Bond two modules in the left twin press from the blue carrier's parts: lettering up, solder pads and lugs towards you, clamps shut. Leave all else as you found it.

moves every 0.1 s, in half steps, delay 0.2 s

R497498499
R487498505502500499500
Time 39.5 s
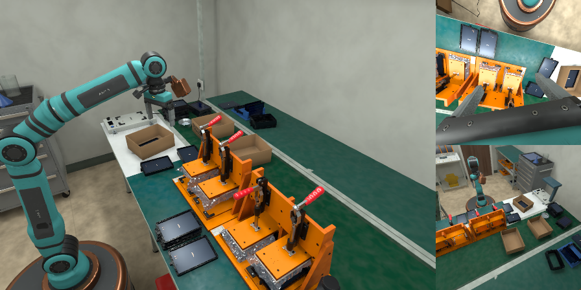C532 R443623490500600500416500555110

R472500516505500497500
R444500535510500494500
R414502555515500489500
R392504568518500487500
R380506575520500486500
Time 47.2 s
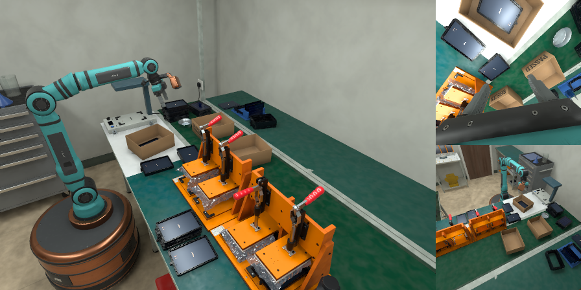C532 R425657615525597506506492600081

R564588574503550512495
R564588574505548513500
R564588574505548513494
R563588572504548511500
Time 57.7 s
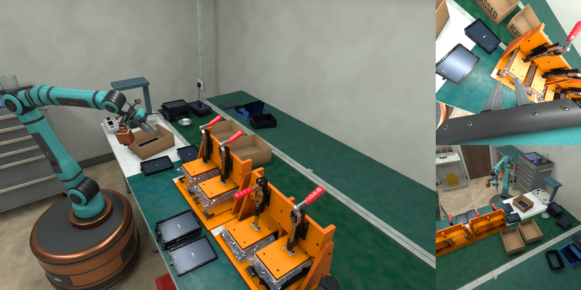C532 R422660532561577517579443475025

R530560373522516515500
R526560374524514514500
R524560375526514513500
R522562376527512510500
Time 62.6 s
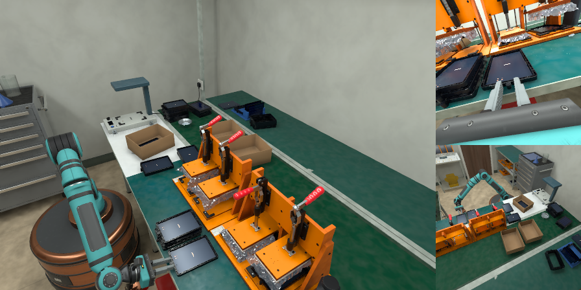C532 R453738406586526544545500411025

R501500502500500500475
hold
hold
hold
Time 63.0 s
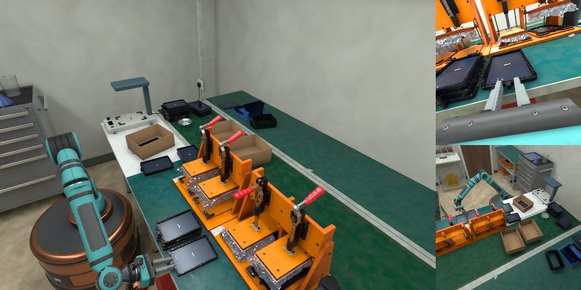C532 R454738406586526543545500411024

hold
hold
R501500502500500500510
R501500502500500500505
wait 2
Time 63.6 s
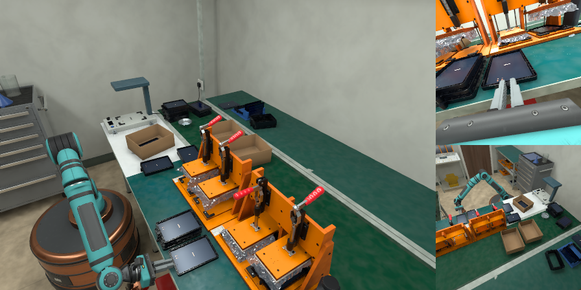C532 R454738406586526543545500411011

hold
R502502503
R503502505
hold
R503502505500500500485
hold
R502502503
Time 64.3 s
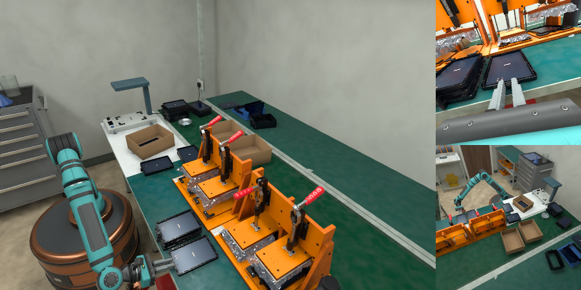C532 R454738406586526543545500411013

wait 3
R497488499
R491470496
R476434486
R458400480
R446376495507506496500
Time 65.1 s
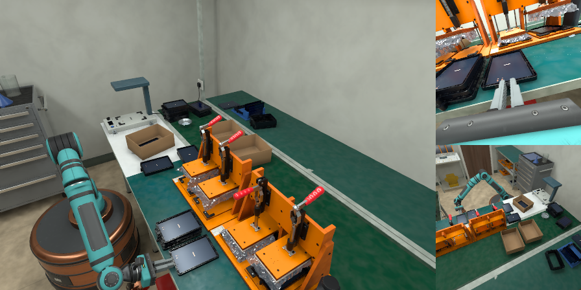C532 R454737407586526543545500411010

R442368516513510490500
R441366537517514485500
R441368549519516484500
R445370560520516483500
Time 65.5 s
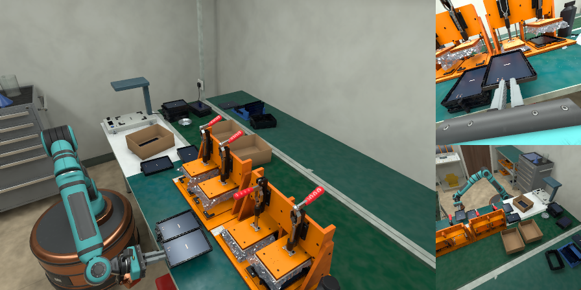C532 R447719405588524542543502410010

R448374570519514482500
R453376578519512482500
R455380582518510480500
R459382589518508483500
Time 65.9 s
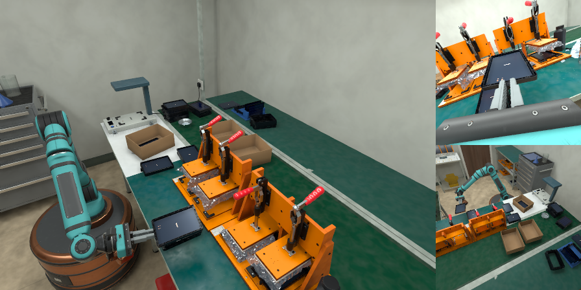C532 R438698415593511535534509407010

R462386594517506481500
R466388601515504482500
R471392605515502482500
R474396610513500483500
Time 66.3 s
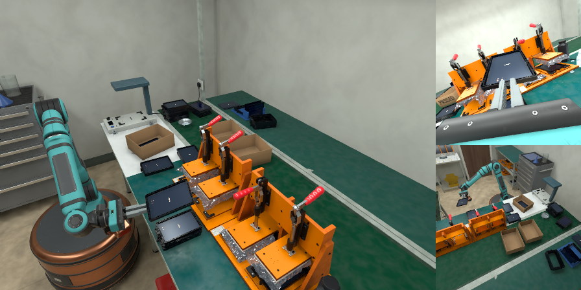C532 R432679429595498530530515406010

R477402615513498483500
R479406619513494483500
R481410622514494485500
R485414625512492486500
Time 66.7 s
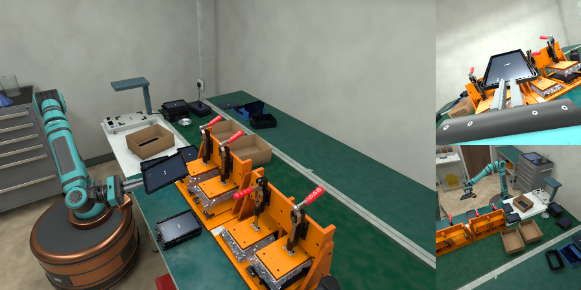C532 R428662447595487529531520407010

R487416628512490486500
R489422632514486487500
R491426635514486487500
R494430636515484489500
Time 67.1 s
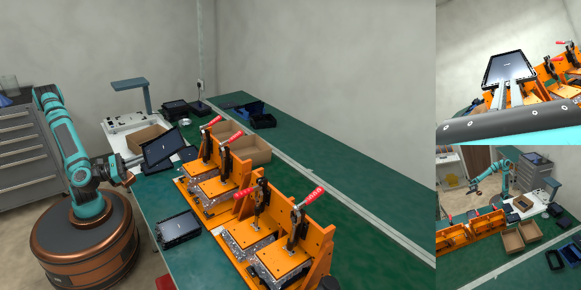C532 R426648467592477531536524410010

R495434637513482490500
R495436637514480492500
R497440641514478492500
R498446643515478494500
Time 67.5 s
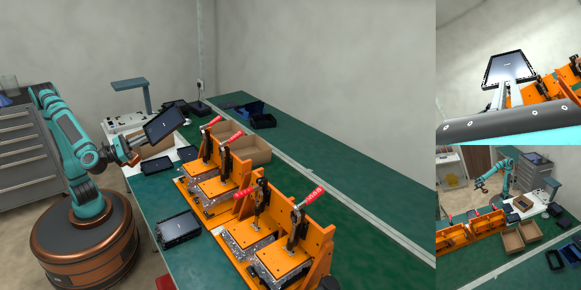C532 R426636489588468536545529416010

R501450643516476495500
R503454644517474497500
R506458645519472501500
R512462646518470503500
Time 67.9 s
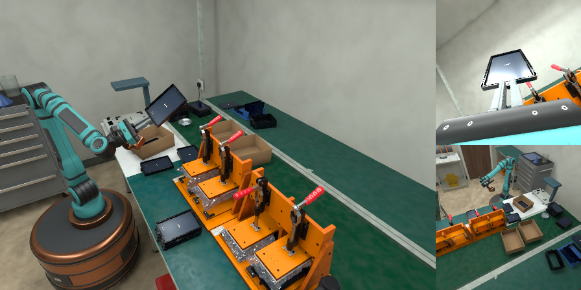C532 R426627513582462543556534424010

R516468646519470505500
R520476646518470508500
R523482646519470509500
R529490648519470512500
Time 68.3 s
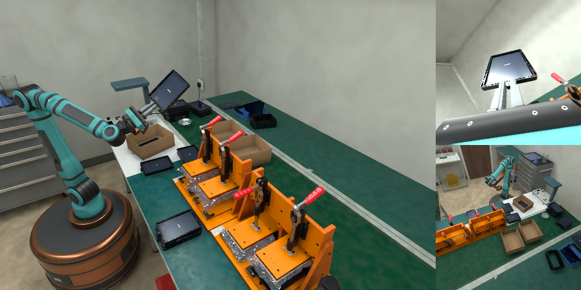C532 R429621537575457551566542438010

R534496645518470515500
R538504644516470516500
R542512642516470519500
R544520641515472521500
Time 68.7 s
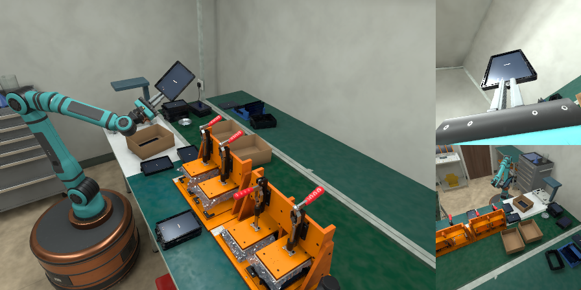C532 R433619561568456558572553455010

R545524640515474521500
R546530638513476522500
R548536637511478523500
R548542637510478524500
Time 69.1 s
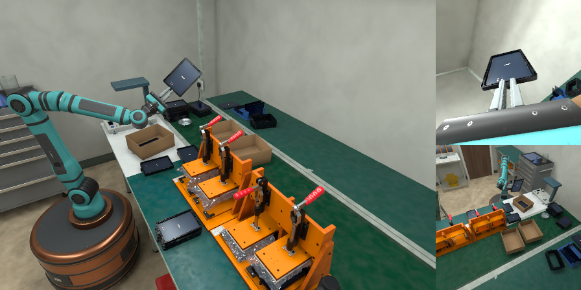C532 R441622584564457564571565472010

R548546634509480523500
R546552633509482523500
R546556630507484524500
R546560630507484524500
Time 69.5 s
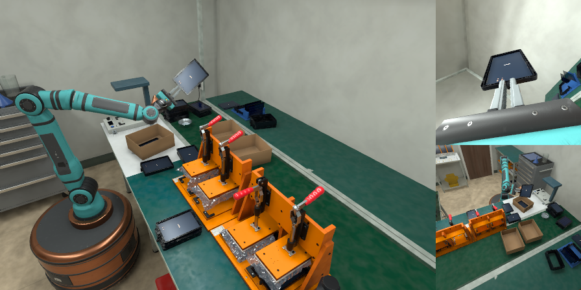C532 R449628607561462569564576485010

R545564629505486525500
R544568627505486525500
R543570625505488525500
R542574624504488523500
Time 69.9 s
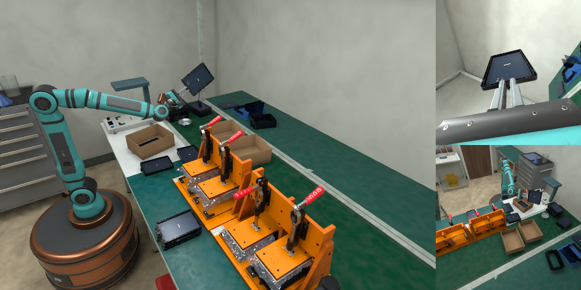C532 R457638628560467573554584494010

R543578621504490523500
R542580619503490524500
R541582617503492524500
R542584615501494522500
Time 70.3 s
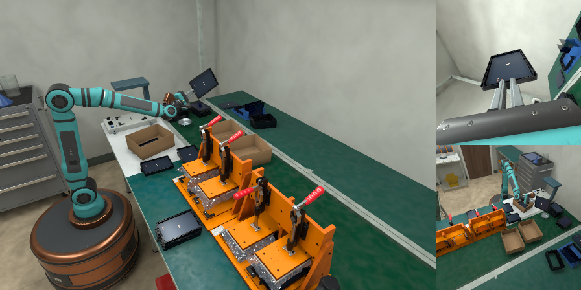C532 R465650649560473576541591500010

R542588612501494522500
R545590608501496522500
R546592605503496521500
R548592602503498521500
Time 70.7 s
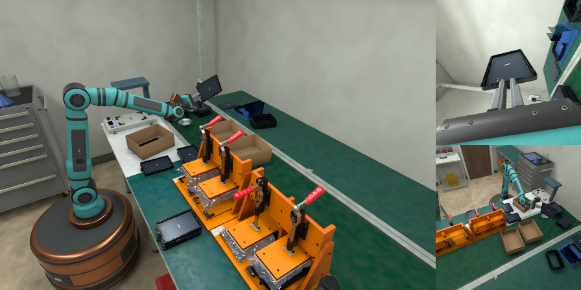C532 R472664668560481578528596502010

R549594599503498521500
R553596594502500520500
R558598591502500520500
R566600584502502520500
